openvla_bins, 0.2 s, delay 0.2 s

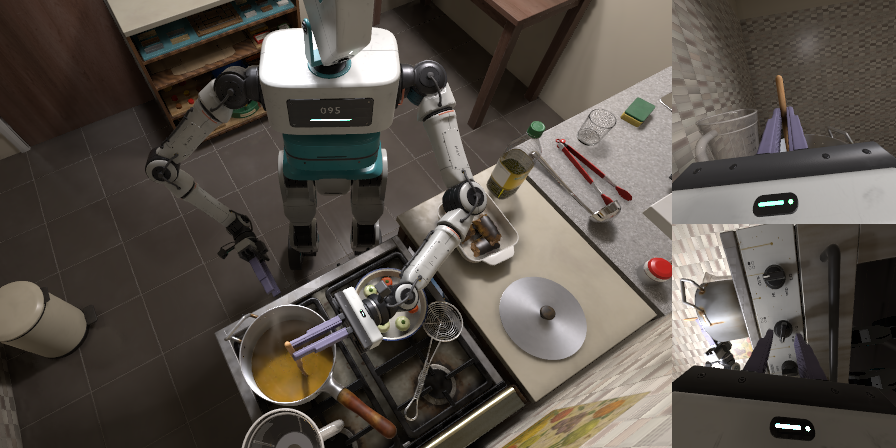R -190 198 1244, 50 75 -42, 26 33 91, 40. L -79 251 832, -87 34 -36, -48 -77 43, 11. Base. Camera 1978, -1 -48 -88

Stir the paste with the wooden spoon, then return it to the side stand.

128 128 128 128 128 128 79 110 126 129 128 133 137 1 128 128 128
